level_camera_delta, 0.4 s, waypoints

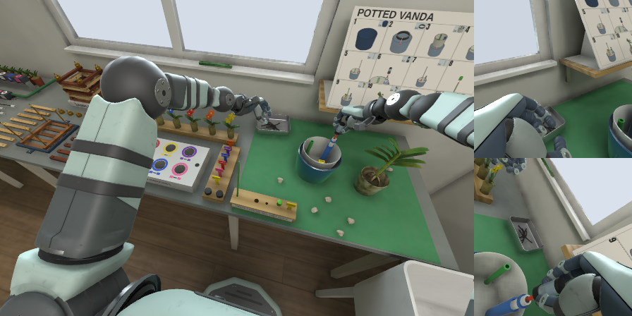R 346 438 471, -3 100 7, -26 -7 96, 10, tips 13 29 104, 19 52 105, 5 51 106, -8 36 47. L 113 434 520, 65 73 -19, -32 4 -95, 8, tips 14 -25 90, 15 -54 92, 5 -37 62, -8 -34 56. Base. Head 15 51. Camera 1446, 0 78 62, 100 0 0

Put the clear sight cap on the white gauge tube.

R501502499506500492490t502518493i499490497m500489495r500500500 L500500500500500500499t500501500i500500500m500500500r500500499 B500500500
